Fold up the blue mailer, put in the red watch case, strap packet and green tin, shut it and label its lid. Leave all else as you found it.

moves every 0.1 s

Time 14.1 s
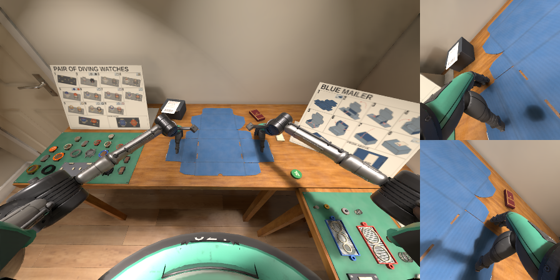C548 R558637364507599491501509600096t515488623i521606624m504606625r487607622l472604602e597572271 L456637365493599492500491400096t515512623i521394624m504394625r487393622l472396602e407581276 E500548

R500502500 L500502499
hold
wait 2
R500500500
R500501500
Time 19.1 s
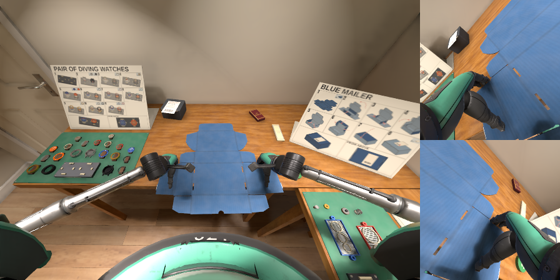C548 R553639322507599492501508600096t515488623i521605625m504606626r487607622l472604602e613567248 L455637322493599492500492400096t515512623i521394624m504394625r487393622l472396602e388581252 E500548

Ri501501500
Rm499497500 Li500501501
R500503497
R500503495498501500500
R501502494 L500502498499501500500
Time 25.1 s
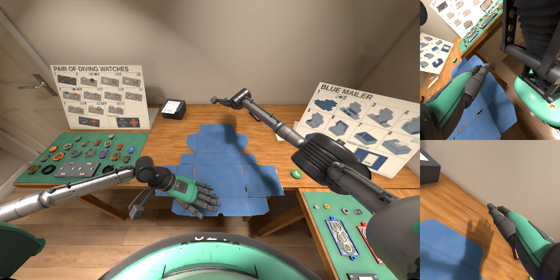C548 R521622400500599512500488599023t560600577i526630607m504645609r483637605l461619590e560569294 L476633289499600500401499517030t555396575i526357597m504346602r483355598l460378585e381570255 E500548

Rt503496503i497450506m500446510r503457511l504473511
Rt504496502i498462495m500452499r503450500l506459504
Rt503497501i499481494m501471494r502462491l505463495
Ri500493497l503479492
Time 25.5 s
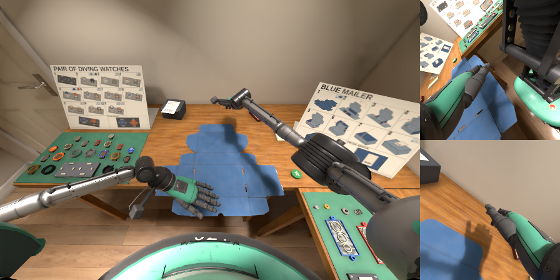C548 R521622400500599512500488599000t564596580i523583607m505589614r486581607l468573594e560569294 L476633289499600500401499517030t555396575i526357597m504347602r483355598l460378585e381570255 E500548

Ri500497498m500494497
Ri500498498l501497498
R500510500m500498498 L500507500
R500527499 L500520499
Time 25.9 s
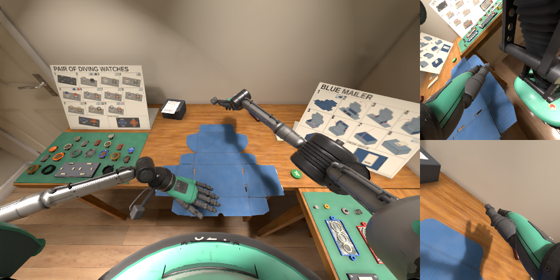C548 R521623400500599512500488599000t564596579i523580605m505585611r487578605l469569591e560569294 L476634289499600500401499517030t555396575i526357597m504347602r483355598l460378585e381570255 E500548

R500538498 L500527498
R499535498 L500525498
R499525499 L500518499
R499517498 L500512500
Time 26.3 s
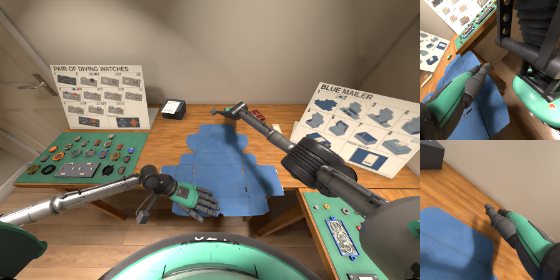C548 R521637399500599512500488599000t565596580i523580605m505584611r487578605l469568591e554571293 L476645288499600500401499517030t555396575i526357597m505346602r483355598l460378585e383574255 E500548

R501512499 L500509500
R500510499 L500508499
R500507500 L500506500
R500504499 L500503500
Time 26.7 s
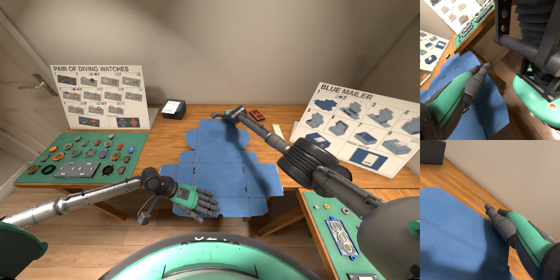C548 R521641399500599512500488599000t565596580i523580605m505584611r487578605l469568591e552572293 L476647288500600500401500517030t555396575i526357597m504346602r483355598l460378585e384575254 E500548

R500501497i500487493m500485492r501486492l501489493
R501500493
R501499490i499488492m500486492r501488492l501491493e518507495
R501499488i500497498m500497498r500497498l500498498e519507494
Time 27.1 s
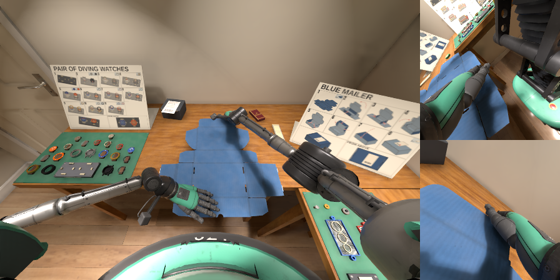C548 R521641396500599513500487599000t565596580i522566596m505568602r488563596l470557583e556574291 L476647288500600500401500517030t555396575i526357597m504346602r483355598l460378585e384575254 E500548

R501498490t498501500i500498498m500497498r500498498l500498498 Lr499500500
R500496494t500500501i500499499l500499499 Lm500501501
R500494497t500500501
R500493498t501500500i500499499r500499500
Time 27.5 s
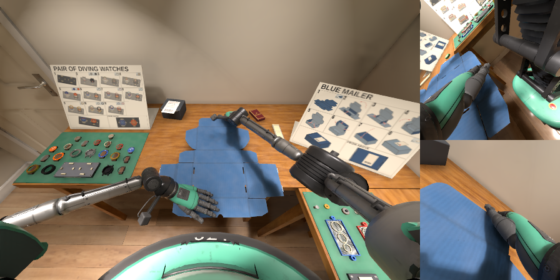C548 R521639393500599512500488599000t564596580i522565595m505566601r488562595l470556582e560575290 L476647288499600500401499517030t555396575i526357597m504347602r482355597l460378585e384575254 E500548

R500494499i500499500 L499491505500499500500
Ri500499500 L496475513500496499500r501500500
L494471518501492497500m500500499
L494484518501487494500
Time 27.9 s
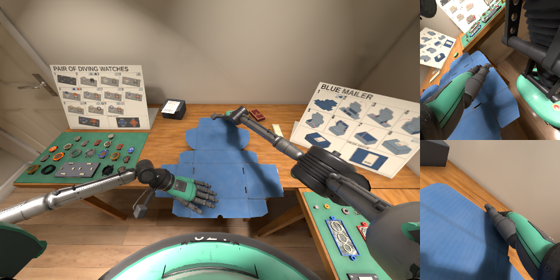C548 R521638393500599512500488599000t565596580i522564595m505566601r488562595l470556582e561575289 L474639293502600501400502510029t555396575i526357597m504347602r483355598l460378585e382572254 E500548

L495499516501484493500
L496505514501483492500m500499500
L497507513501483492500
L497508513501483492500e495497491
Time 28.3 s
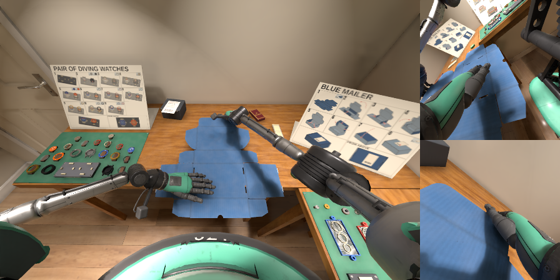C548 R521638393500599512500488599000t565596580i522564595m505566601r488562595l470556582e561575290 L473641300513599504402513486030t555396575i526357597m504346602r483355598l460378585e379570250 E500548

L497508513502483493500
L497509512502483493500
L497512511501484493500
L497519508501487494500
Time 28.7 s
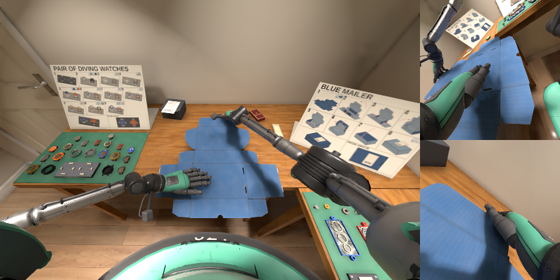C548 R521638393500599512500488599000t565596580i522564595m505566601r488562595l470556582e561575290 L472645305521597509409523464030t555396575i526357597m504346602r483355598l460378585e379570247 E500548

L499524505501492497500
L500526502
R500490495 L500521501m500500499
R501472485 Lm499502502r499501501
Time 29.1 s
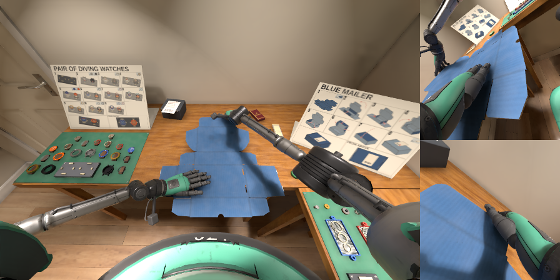C548 R521636392500599512500488599000t565596580i522564595m505566601r488562595l470556582e562576289 L473653306525596512412528460033t555396575i527354593m505342596r483352594l460378585e381574246 E500548

R501457476 Lm499504505
R502452472 Li500504504m499504504
R500454469 L498507499i500504505m499505506r499504505
R499455468499499499500e527493492 Lm499507508r499505506
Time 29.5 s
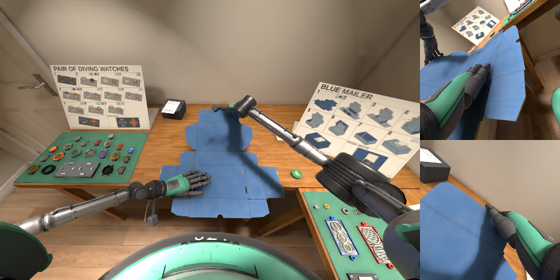C548 R521617381499599513500487599000t564597578i523566596m505566601r487563597l470556582e575576285 L473653306526596513413529461033t555396575i527354593m505343597r483353594l460378585e381574246 E500548

R498457466t500498502i500498498r500498498e524492494 Lm499507509
R499460464t500497503e522492493 Li500505506m499507509r499505506
R499464461i500497498r500497497e520495492 Li500505506m499508509r499506506
R499467457t501496504i500497497e519495491 Li500506507m499507509
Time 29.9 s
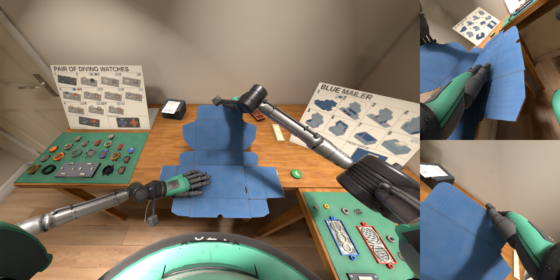C548 R521601367498599514500486599000t564597577i523565597m505566601r487563597l470556582e585573281 L473653306526596514413529461032t555396575i526355595m505344599r482354596l460378585e381574246 E500548

R500472454t501496505i500508505m500516510r500513508l499508506 Lm499508509r499506506
R500474452t500496505i500516508m500517510r500516509l499510509 Lm499509510
R500479451i500516507r500515507l499509507 Li501506506m499508509r499506506
R500484449t500498503i500512504m500505502r500507502l499506503 Li501506506m499509510r499506507
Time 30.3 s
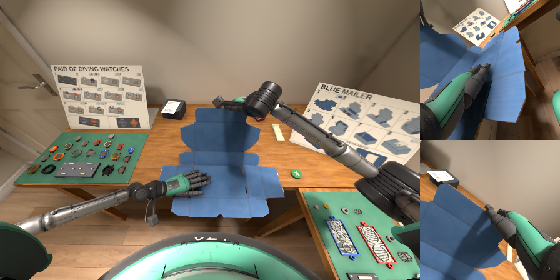C548 R521590347499599514500486599000t563595580i523582605m505583611r487579606l469566590e592572277 L474652306526595514413530461031t555396575i526356596m504345600r482355597l460378585e381574246 E500548

R501489448t500499502i500502501r500501500 Li501506506
R501493446i500497499m500501500e514498487 Li501506507m499509510
R501497458t500499502r500498500 Lm499509510
R501500478
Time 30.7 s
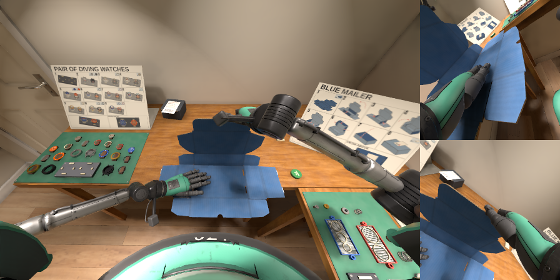C548 R521586329499599514499486599000t564594581i523581605m505584611r487580606l468568591e598572272 L474652307526595514413530461031t555396575i527357597m504345601r482355598l460378585e381574247 E500548

R500502495499500499500 Lm499510510
R500502502r499498499 Lr500505505
Rt500501500
hold
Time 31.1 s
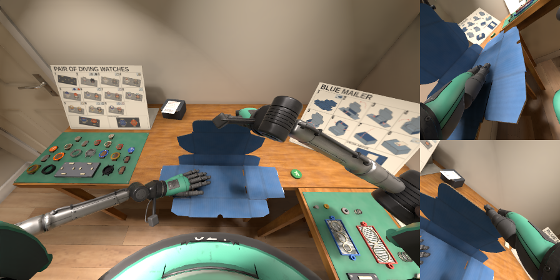C548 R521586328500599513499487599000t566594581i523581605m505584611r486579606l468568591e598572271 L474652306527595514413530461030t555396575i527357597m504346601r482356598l460378585e381574246 E500548

Rt499501499 L495509500m499510510 B499500500
R500501504t499501500 L495509502 B498500500
R500501505 L495510503 B496499500
R499501507t501499500 L494510504i501505505 B495499500
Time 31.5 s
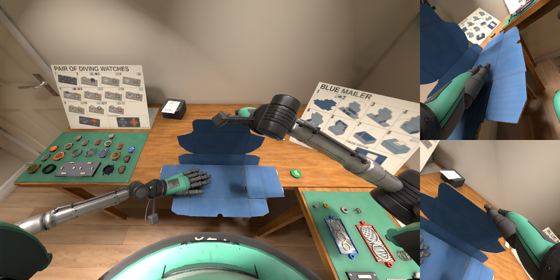C548 R521587329500599513499487599000t565595581i523581605m505584611r486579605l468568591e597572272 L474652307527595514413530461030t555396575i527357597m505346601r483356598l460378585e381574247 E500548

R499501508t497501499 L494510506m498511510r499504504 B493498500
R499501510r501498500 L494510508m498511511 B492498500
R498501511t500499500 L493510509 B490498500
R498501512 L493510510m498511512 B489498500
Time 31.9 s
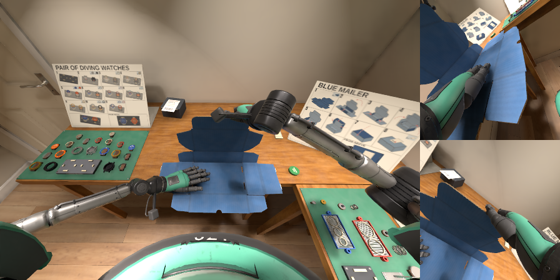C548 R520587333500599513499487599000t563596579i523581605m505584611r487578606l468568591e596572274 L473652311527595514413530461030t555396575i527357597m505346601r483356598l460378585e382575249 E500548

R497501513t501499500 L493510512m498511511 B487497500
R497501514t500501500 L492510513i500505505 B487497500
R497501515 L492510514m498512512 B486497500
R496501517t500500501 L492510515 B485497500
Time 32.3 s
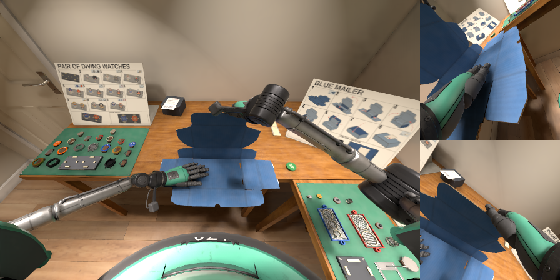C548 R519587338500599513499487599000t564596579i523581605m505584611r487578606l468568591e593572276 L471652317527595514413530461030t555396575i527357597m505346601r483356598l460378585e383576251 E500548

R496501518t501499501r499499500 L492510516 B483496501
R496500518 L492510517r499503504 B483496501
R497501518 L492510517 B483496500
R497501519 L492510517i500505506m498513512 B483497500
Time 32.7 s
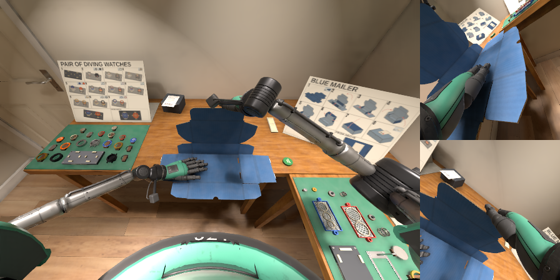C548 R518587346500599513499487599000t565596580i523581605m505584611r486578606l468568591e590572280 L470652324527595514413530461030t555396575i527357597m505346601r483355598l460378585e385578253 E500548

R496501519t501499500r501500500 L492510518r498503503 B482497500
R496501519 L492510518r498502503 B482496500
R495501518 L492510517i500505505m497513513 B483496500
R496501518 L492510516 B483496500
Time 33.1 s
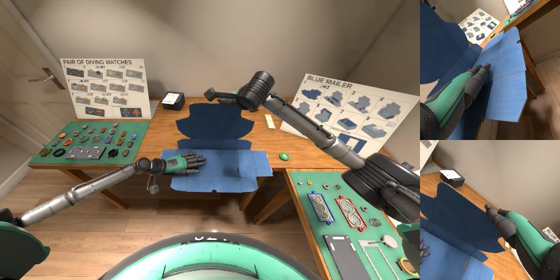C548 R516587353500599513499487599000t564596580i523581605m505584611r487578606l468568591e586572283 L468652331527595514413530462030t555396575i527357597m505346601r482355598l460378585e388580256 E500548

R496501519500500500500r499500500 L493510517i500505505r499505505 B483497500
R496501518 L493510516 B484496500
R496501516 L493510515m497514514 B485497501
R496501516e495495507 L493510514r498502502 B486497500
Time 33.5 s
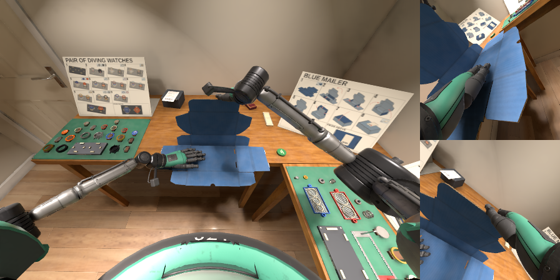C548 R515587359500599512500488599000t564596579i523581605m505584611r486578606l468568591e583571285 L467652337527595514413530462030t555396575i527357597m505346601r482356598l460378585e391582259 E500548

R497501516t501499501 L493510513 B486497500
R496501514 L493511512i499504505 B488497500
R497501513 L494510511 B489498501
R498501511 L494510509m497514513r499503503 B491498500
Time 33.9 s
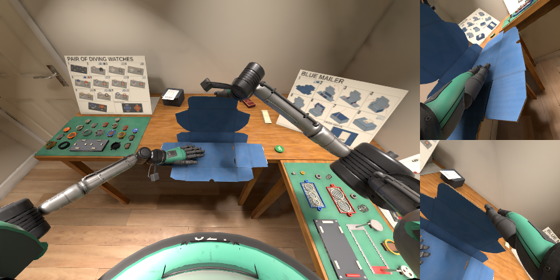C548 R514586364500599513500487599000t565595580i523581605m505584611r486578606l468568591e581569288 L466652342527595514413530462031t555396575i527356597m504346601r482355597l460378585e394582261 E500548

R498501511r501500500 L494510509i500504505 B491498500
R498501508 L495510507i500505505m498515514 B493499500
R498501507 L495510505i500506506 B495499500
R498501505 L495510503m498515514 B497499500
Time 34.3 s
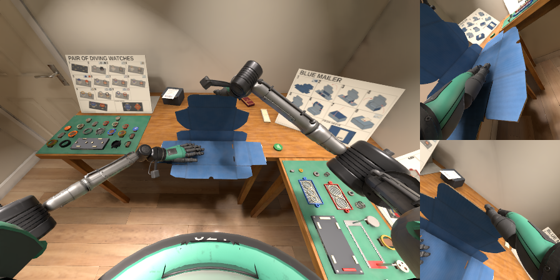C548 R513586366500599513499487599000t565595580i523581605m505584611r487578606l468568591e579569289 L465652345527595514413530462030t555396575i527357597m504346601r482355598l460378585e395583263 E500548

Rt500500501 Li500504505
Rt499500500 L496511500496499504500m497515514
Rt499500500 Li500504504m497516514
Li499507507m497516515
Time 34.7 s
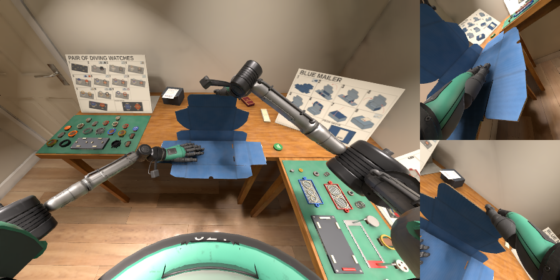C548 R513586367500599513499487599000t564596580i523581605m505584611r487578606l468568591e579569288 L465652345528595514413531462030t555396575i527356597m505346601r482355597l460378585e396583262 E500548

Li499506506
Li499504504
Lr500502502
Rt501500500
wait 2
R500504479500501500500 L500501501500500500500m497517516
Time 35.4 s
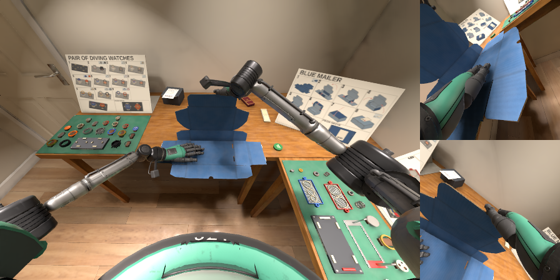C548 R513586367500599513499487599000t565596580i523581605m505584611r487579606l468568591e579569288 L465652345527595514413531462030t555396575i527357597m505346601r482355597l460378585e396583262 E500548

R500509455501502500500r499500500
R500515442 L499502501r500501501
R500520442 Li500500499m497514512r500499499
R500525444r500499500e518512476 Li500499498r500498498
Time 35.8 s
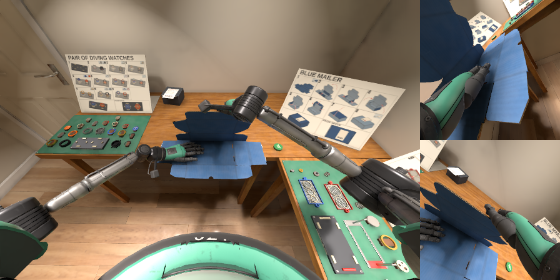C548 R513592344500599515501485599000t565596580i523581605m505584611r486579606l468568591e586575280 L466651345530594515413533463026t555396575i526360600m504350606r482357599l460378585e396584262 E500548

R499530447e517511476 Li500497497m497513511
R499536451 Li500498498m497512510
R499540455 Li500498499
R499543458 Lm497511509
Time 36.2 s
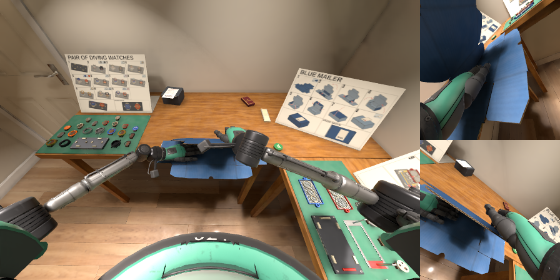C548 R513606324500599514501486599000t565596580i523581605m505584611r486578606l468568591e593579269 L466651345529594515413533463028t555396575i526356597m504350606r482355598l460378585e396584261 E500548

R498540465 Lm497510509
R499512491 Lm497509508
R500480521e495493515 Li500500499m497508507
R500461539e490487528 Lm498508507
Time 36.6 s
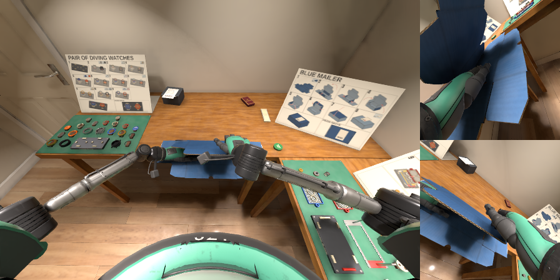C548 R513610321500599514501486599000t565596580i523581605m505584611r486578606l468568591e594581266 L466651345529595515413533463028t555396575i526357597m504349605r482355598l460378585e396584262 E500548

R500459543e488486529 Li500500499m498507507
R500463545e486487527 Lm498507507
R501468548r501500500e485487525 Lm497507507
R501474551e484487524
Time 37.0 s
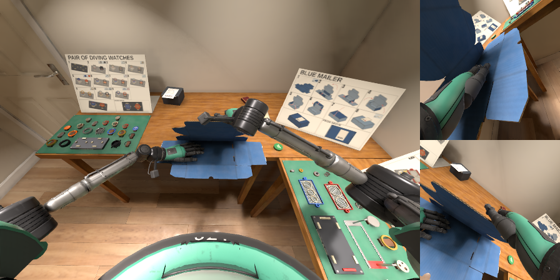C548 R514594342500599513501487599000t565596580i523581605m505584611r487578606l468568591e589576276 L466651345529595515413532463029t555396575i526357596m505348604r482355598l460378585e396584262 E500548

R501478553e483486523 L499502500m497507506
R500483555e482487522 L498499499498500502500m497506506
R501489557r499500500e481487521 L498495499
R501496557 L497489499497500503500
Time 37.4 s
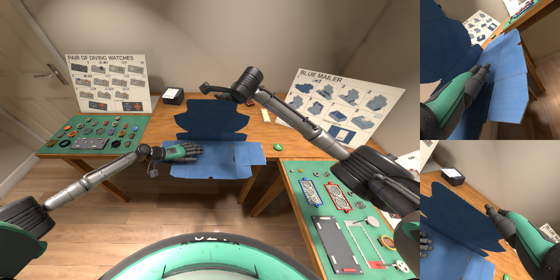C548 R514588364500599513501487599000t565596580i523581605m505584611r487578606l468568591e581570285 L466650344528595513413531462028t555396575i526357596m503350606r482355598l460378585e395583261 E500548

R501501557 L498483499497501504500m499504504
R501501553t499500500 L503478502497504505500m500503503
R501497548 L510476506497507507500m502495495
R501491535 L516475512497511509500m502494493
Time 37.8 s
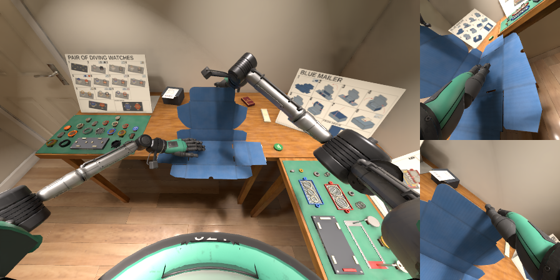C548 R514587384500599512501488599000t564596580i523581605m505584611r486578606l468568591e572565293 L467642345520598508408522467028t555396575i526357596m503351606r482355598l460378585e393578265 E500548

R501486522 L521475516497514511500m502494494
R501484514 L525476519497515512500
R501483512 L526476519498515512500
R501483511 L525476519498516512500
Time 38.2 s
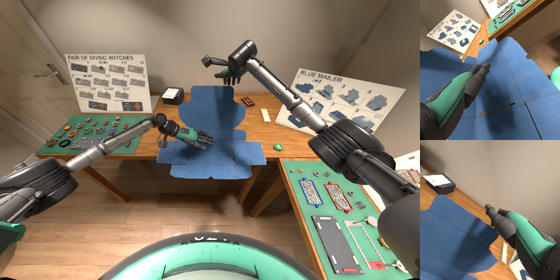C548 R514580390500599513501487599000t564596580i523581605m505584611r486578606l468568591e567561296 L476633352505600502401505487030t555396575i526357596m504346602r482355597l460378585e403574280 E500548

R500483510 L523478517497515511500
R499489507 L516486511498510507500
L507494504
hold
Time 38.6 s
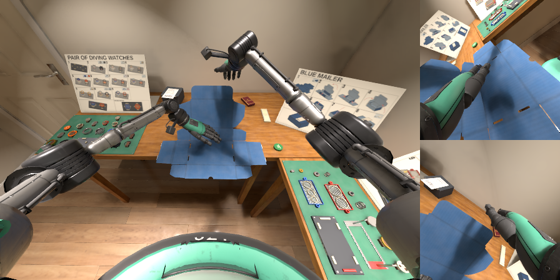C549 R514577393500599514501486599000t564596580i523581605m505584611r486578606l468568591e565557298 L481628356497600499400497498030t555396575i526357596m505346602r482355597l460378585e414569289 E500548

hold
hold
hold
hold
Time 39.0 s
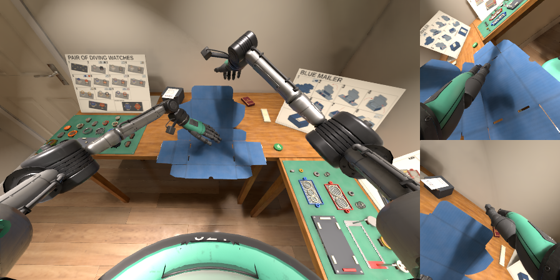C548 R514577393500599514501486599000t564596580i523581605m505584611r486578606l468568591e565557298 L481628356497600500400497498030t555396575i526357596m505346602r482355597l460378585e414569289 E500548

R502500500 L501500500
hold
hold
hold
Rt503498502i500501503m500499500
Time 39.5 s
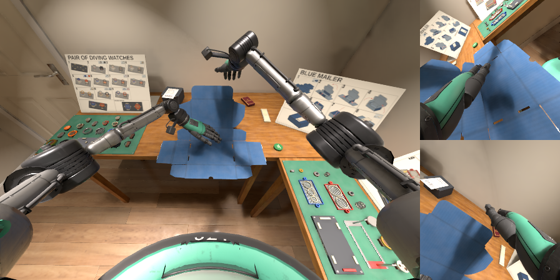C548 R515577393500599514501486599000t564596580i523581605m505584611r486578606l468568591e565558298 L481628356497600500400497498030t555396575i526357596m505346602r482355597l460378585e414569289 E500548

Rt512478515i499506512m500491497r500496499l500499500
Rt506447533i496515518m500476489r501482494l501493497
Rt477421541i494517515m501465473r502468480l506479487
Rt442416527i494513506m501473472r503470467l509474477
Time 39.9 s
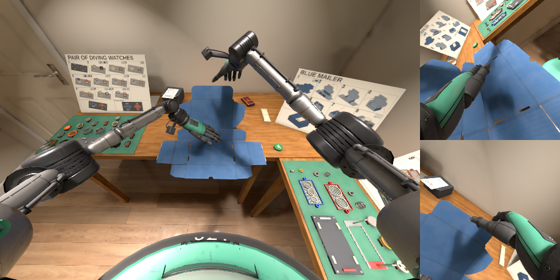C548 R515577393500599514501486599018t570545613i519598624m505558598r488558598l466556586e565558298 L481628356497600500400497498030t555396575i526357596m505346602r482355597l460378585e414569289 E500548

Rt452446511r502482472l512483477
R500500500t470472498i499504499m500497492l507494485
Rt489490497m500498494r501499494l502498492
Rt494495498r500499496l501499496
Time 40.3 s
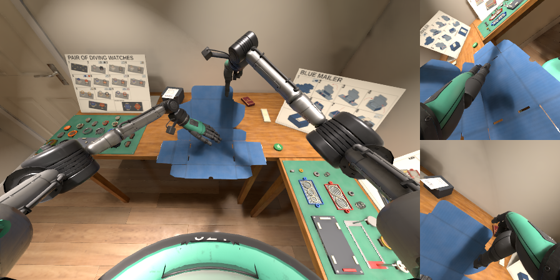C548 R515577393500599514501486599069t520491624i515604624m506546578r490541570l478540563e565558298 L481628356497600500400497498030t555396575i526357596m505346602r482355597l460378585e414569289 E500548

Lt502500500i500501501
Lt516514508i497507509m499516513r500505505
Rr500500499l500500499 Lt522541526i493520519m499559524r502537522l502515512
Lt505570542i490529522m500597498r505584511l509552518
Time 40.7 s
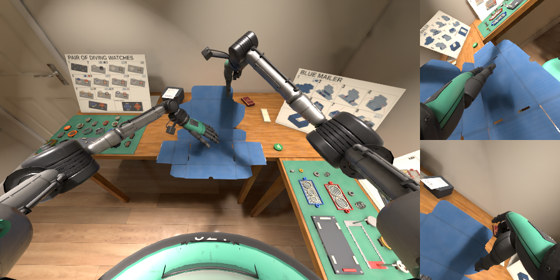C548 R515577393500599514501486599072t516487623i516605624m506544574r490540567l479539560e565558298 L481628356497600500400497498030t566404579i525361602m504358612r482360602l460378586e414569289 E500548

Lt465587542i492527517m502586462r507593468l517577491
Lt445574524i496519509m504545450r506559449l514561464
Lt453544506i499509504l515525463
Lt475521497m500501490l506504482
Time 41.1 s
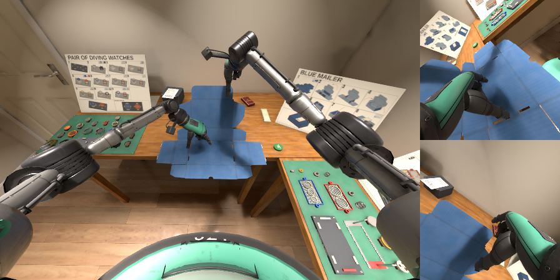C548 R515577393500599514501486599072t516487623i516605624m506544574r490540566l479539559e565558298 L481628356497600500400497498064t526504626i515393623m506457576r490460571l478460568e414569289 E500548

Lt489509497m500500498r500500495l502500493
Ll501500495
hold
Rt500503501i500498501
